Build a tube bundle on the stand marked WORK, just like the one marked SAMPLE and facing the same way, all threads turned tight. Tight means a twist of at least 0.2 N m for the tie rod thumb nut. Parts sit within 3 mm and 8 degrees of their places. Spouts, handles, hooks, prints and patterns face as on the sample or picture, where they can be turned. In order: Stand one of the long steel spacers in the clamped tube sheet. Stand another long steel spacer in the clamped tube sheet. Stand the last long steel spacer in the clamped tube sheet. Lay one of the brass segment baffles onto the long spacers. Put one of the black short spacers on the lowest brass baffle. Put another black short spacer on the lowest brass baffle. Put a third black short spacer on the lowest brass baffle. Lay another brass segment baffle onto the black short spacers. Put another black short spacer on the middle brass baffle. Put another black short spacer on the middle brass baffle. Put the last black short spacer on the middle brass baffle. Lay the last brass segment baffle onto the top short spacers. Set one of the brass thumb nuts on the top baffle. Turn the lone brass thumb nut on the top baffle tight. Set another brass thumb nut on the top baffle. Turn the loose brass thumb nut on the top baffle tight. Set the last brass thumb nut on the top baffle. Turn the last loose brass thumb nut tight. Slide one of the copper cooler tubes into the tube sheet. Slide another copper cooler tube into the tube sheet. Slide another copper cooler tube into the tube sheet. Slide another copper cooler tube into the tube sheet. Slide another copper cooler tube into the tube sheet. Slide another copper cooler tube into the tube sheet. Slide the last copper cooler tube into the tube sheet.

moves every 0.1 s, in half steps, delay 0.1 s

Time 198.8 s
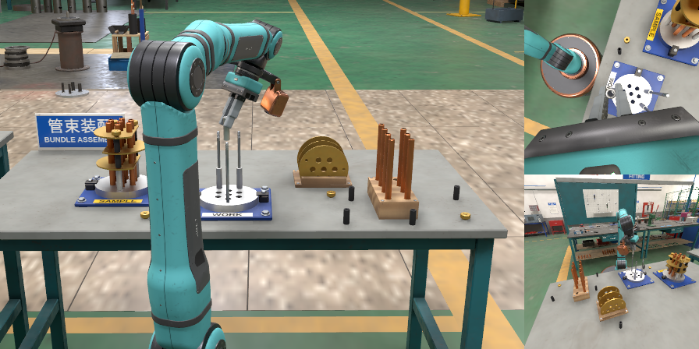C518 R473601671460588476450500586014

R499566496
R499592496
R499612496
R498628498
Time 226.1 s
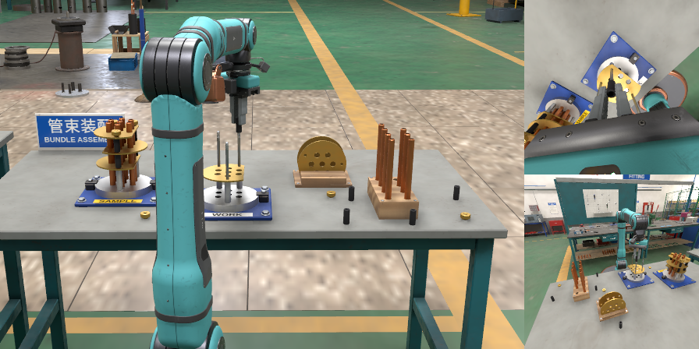C518 R481607699500600500577500436015

R499592496502500498500
R499600496
R498594498
R498570498
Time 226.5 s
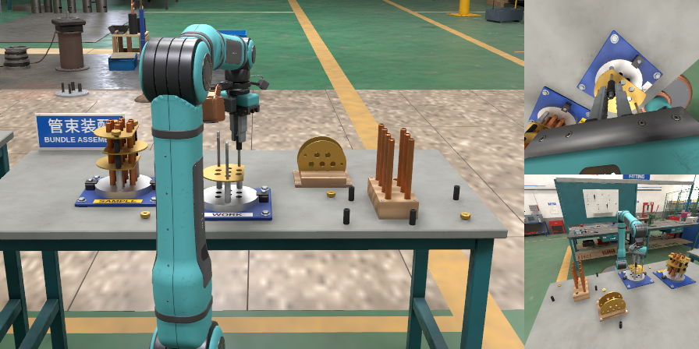C518 R481618699501600501577500436015

R498548498
R500524498
hold
hold
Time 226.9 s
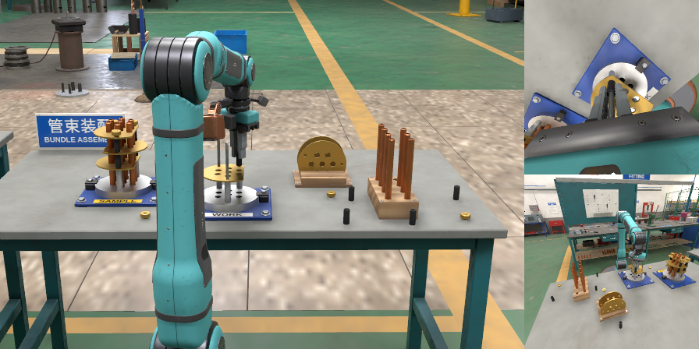C518 R481630699501600501577500436015

hold
R498500498502500500512
hold
hold
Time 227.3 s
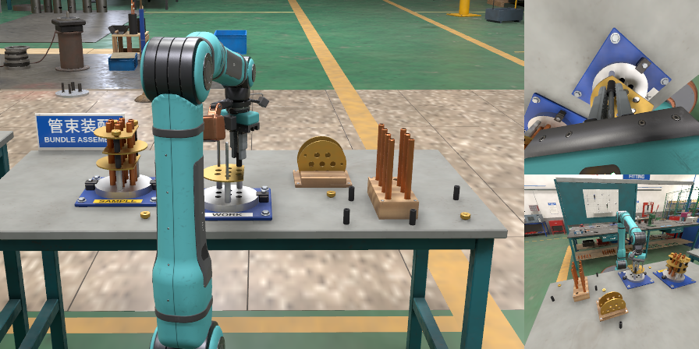C518 R481630699501600501577500436026

hold
R500486498
R500468498
R500438498
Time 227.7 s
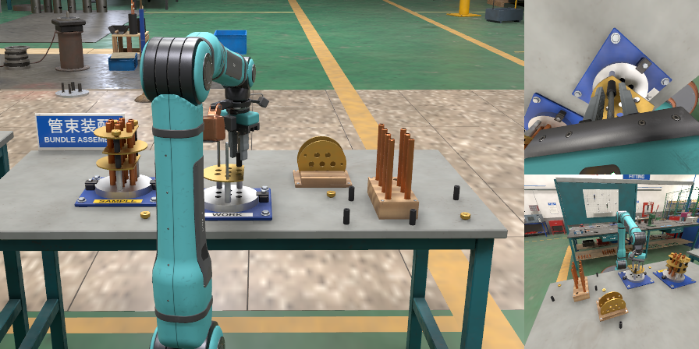C518 R481630699501600502577501436027

R498406498
R502382498
R511368498500502498500
R537388497503504496510
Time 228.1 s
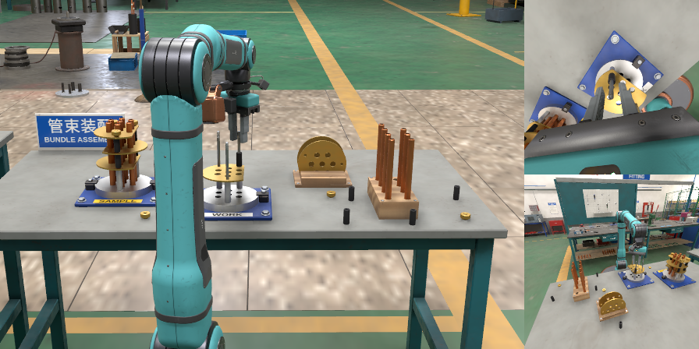C518 R481616699501600502577501436027

R574434493505508493500
R609486492510512488500
R627528493513516482500
R633550494518520479500
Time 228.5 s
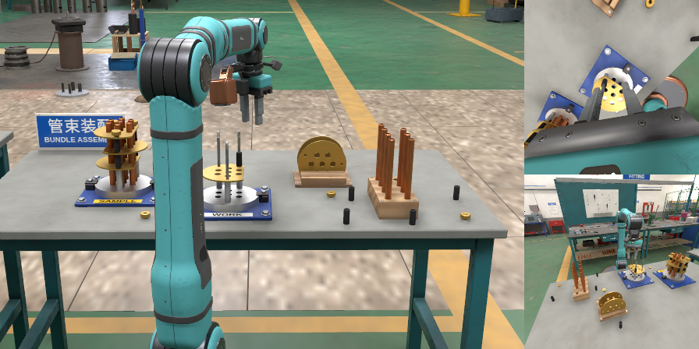C518 R490605698504600504575500434037

R633562494519522475500
R635568494521522475500
R635568494519522475500
R635568494521522475500
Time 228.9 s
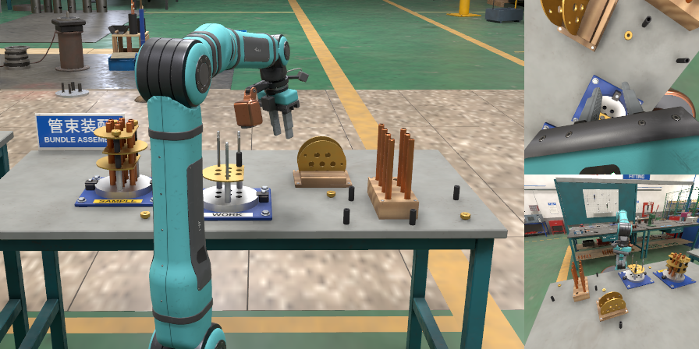C518 R511614698516598512567499426037

R633568496521522475500
R633568494521522475500
R633568494518520477500
R631570493516518481500
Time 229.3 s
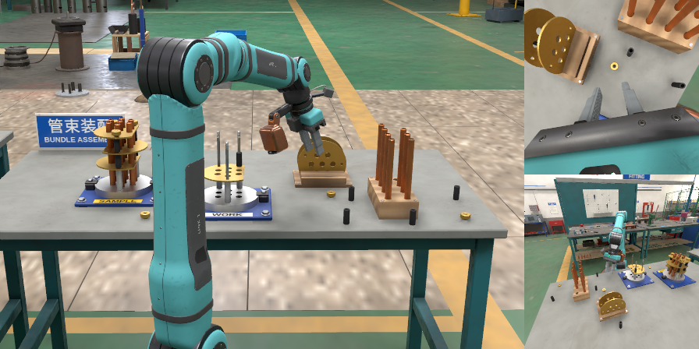C518 R533625698530593520557499418037

R625572492511512486500
R607568493
R580560494503504494500
R550544495
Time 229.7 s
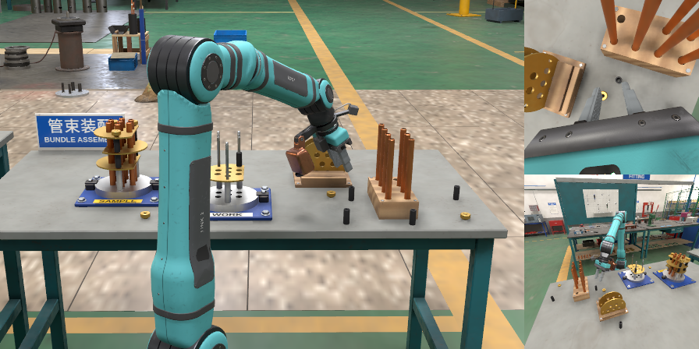C518 R553637697539589524551501414037

R525526494
hold
hold
hold
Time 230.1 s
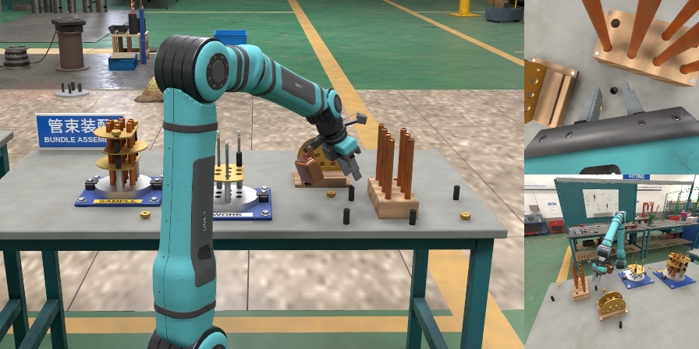C518 R559643696541588524550500413037

hold
R500514498
R500530498
R498548498
R498556498
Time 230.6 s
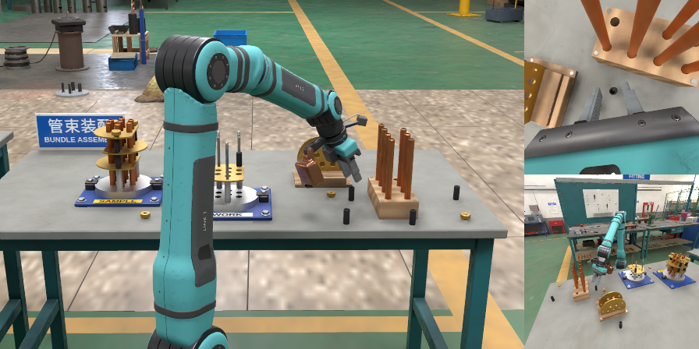C518 R559645696541588524550500413037

R498548498
R498534498
R498518498
hold
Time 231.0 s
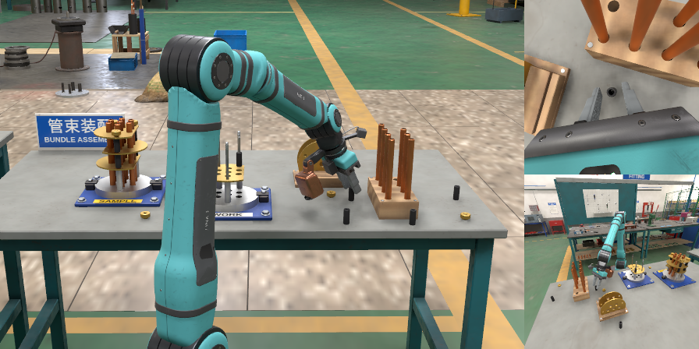C518 R559652696541588524550500413037

hold
R498498498500500500464
hold
hold
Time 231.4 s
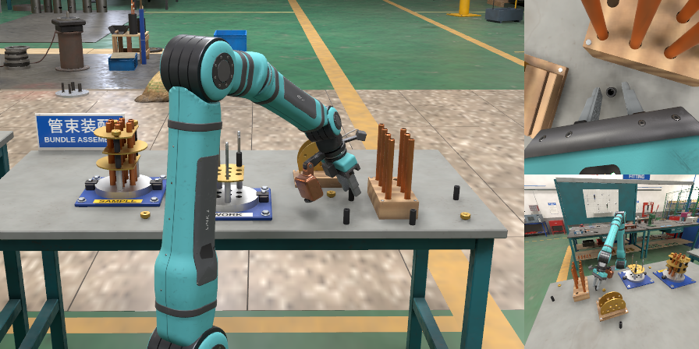C518 R559654696541588524550500413028

hold
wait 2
R494478499
R484458499
R462428499
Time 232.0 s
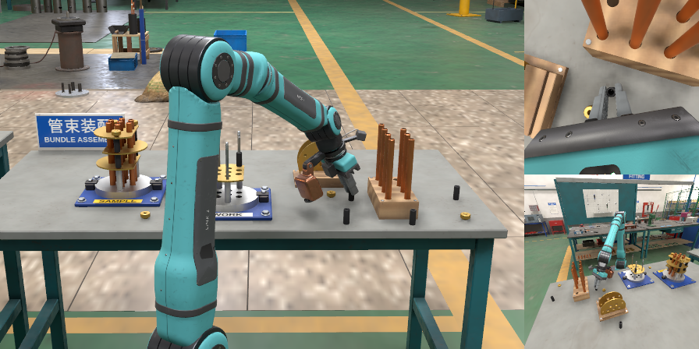C518 R559654696541588523550500413014

R437410499
R417398499
R405392499
R396394499
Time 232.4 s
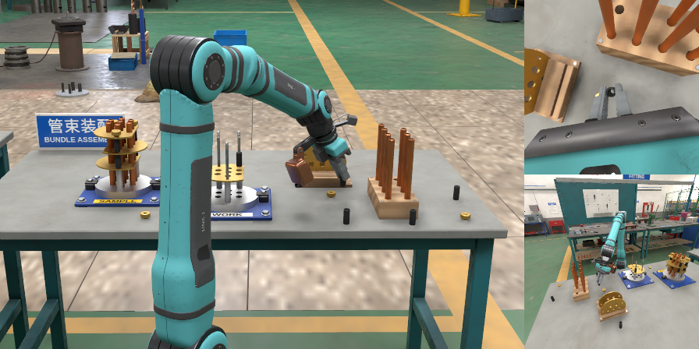C518 R551641697541588523550500413014

R392396499
R388400500
R386404500
R382408499500498500500
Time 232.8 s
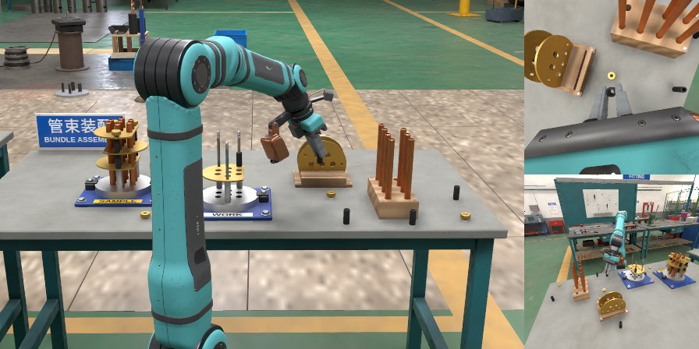C518 R537627697541588523550500413014

R378412500
R374416499
R372424501
R369430503
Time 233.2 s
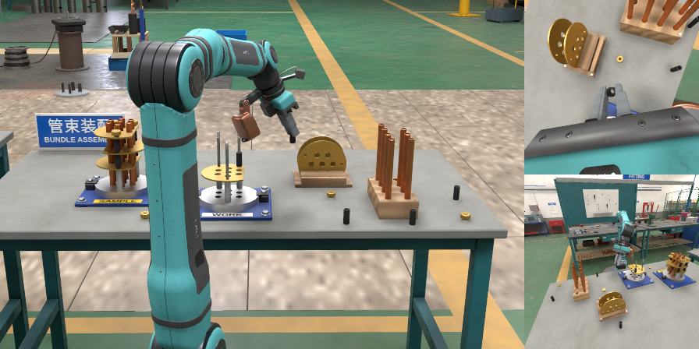C518 R515611697541588524550500414014

R365438502
R361448503
R357458502
R359478505
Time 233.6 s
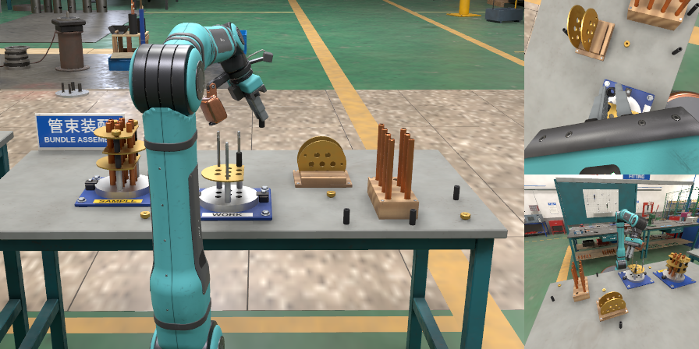C518 R497602698541588524550500414014

R365496504
R391516505
R422528502
R457524500
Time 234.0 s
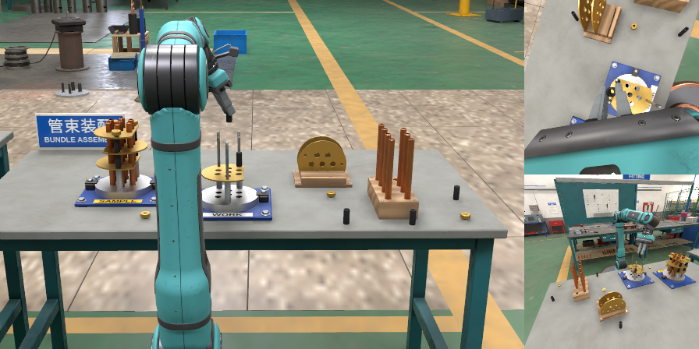C518 R473599699541588524550500414014

R480514500
R492506499
hold
hold
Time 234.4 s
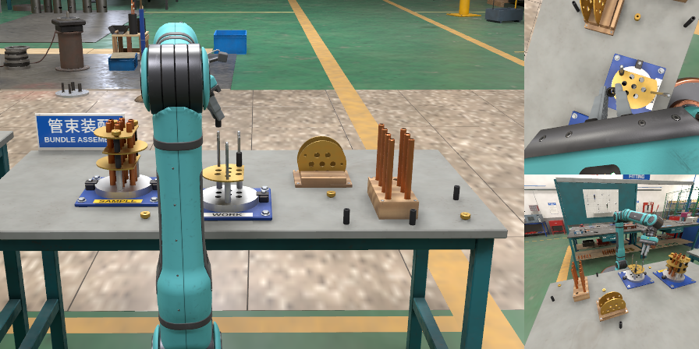C518 R468602699541588524550500414014

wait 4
R502498498
hold
hold
hold
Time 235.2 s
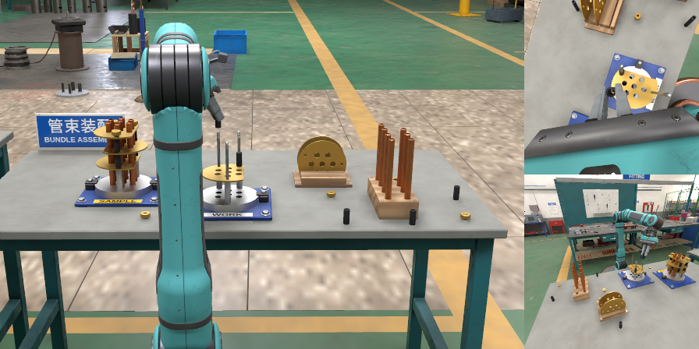C518 R468603699541588524550500414014

R500502498
R500510498
R500518498
R500524498
R500536498
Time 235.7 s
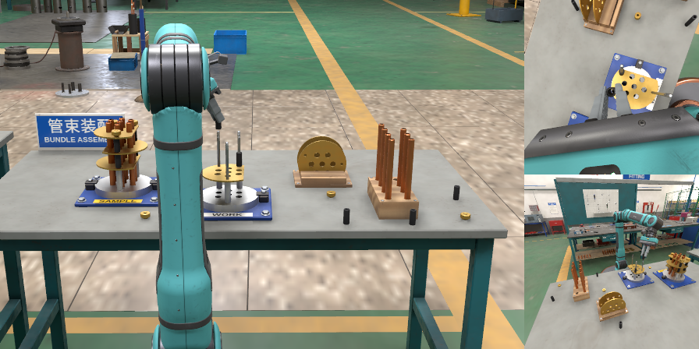C518 R468604699541588524550500414014

R500550498
R501576496
R501594496
R501600496
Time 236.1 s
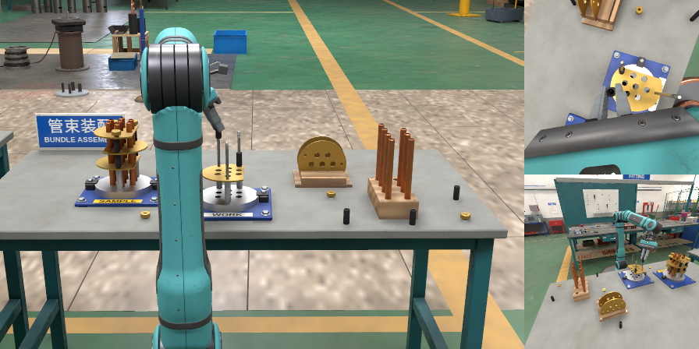C518 R468612699541588524550500414014

R500592498
R500570498
R500548498
hold
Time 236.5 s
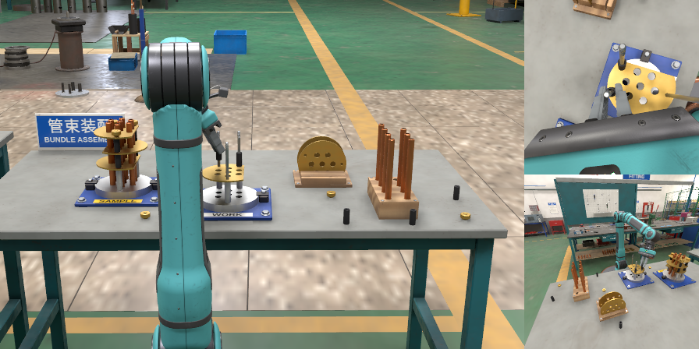C518 R468627699541588524550500414014

R500510498
hold
hold
hold
R500498498500500500512
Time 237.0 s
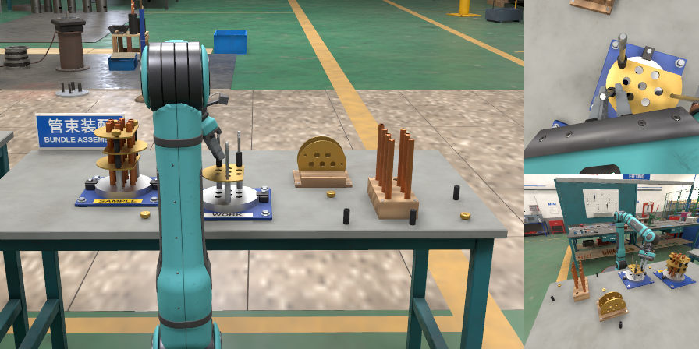C518 R468630699541588524550500414014

hold
hold
hold
R500494498
R500478498
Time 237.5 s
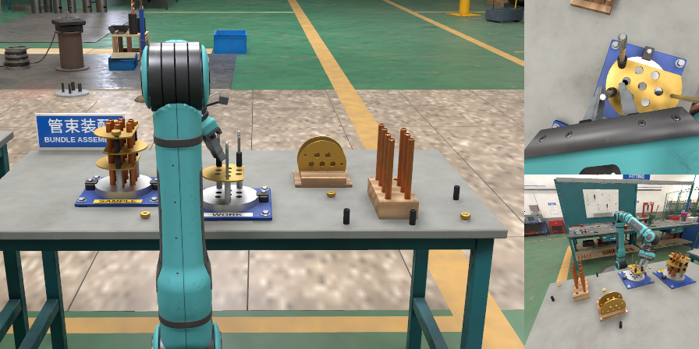C518 R468630699541588524550500414026

R500456498
R500422498
R500394498
R503372496
